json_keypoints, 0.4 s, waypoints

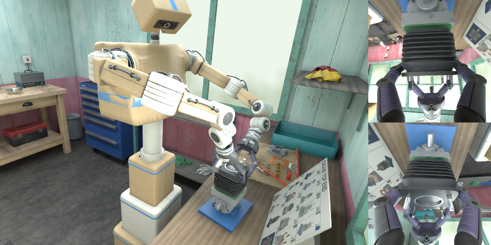R 428 -50 1039, 6 43 -90, -99 16 1, 97, tips 0 -58 146, 0 56 147. L 439 8 1037, -13 -76 -63, 99 -16 0, 98, tips 0 57 146, 0 -57 147. Base. Camera 620 -760 1519, -46 81 -36, 85 52 6
{"right": {"points": [420.9, -101.3, 1147.3, 486.5, -58.9, 1038.9, 370.4, -40.6, 1039.5], "thumb": [0.0, -58.1, 146.4], "index": [0.0, 56.0, 146.9]}, "left": {"points": [454.8, 99.6, 1113.4, 497.4, -1.7, 1037.3, 381.5, 17.6, 1037.5], "thumb": [0.0, 56.7, 146.1], "index": [0.0, -57.4, 146.6]}, "base": [0.0, 0.0, 0.000]}

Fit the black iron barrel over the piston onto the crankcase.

{"right": {"points": [419.2, -101.4, 1142.4, 478.0, -57.9, 1034.2, 376.3, -41.8, 1034.4], "thumb": [0.0, -31.7, 146.3], "index": [0.0, 15.4, 142.7]}, "left": {"points": [455.0, 100.2, 1107.7, 491.1, 0.1, 1032.1, 389.6, 16.5, 1031.9], "thumb": [0.0, 33.8, 145.6], "index": [0.0, -15.7, 142.7]}, "base": [0.0, -0.1, 0.000]}
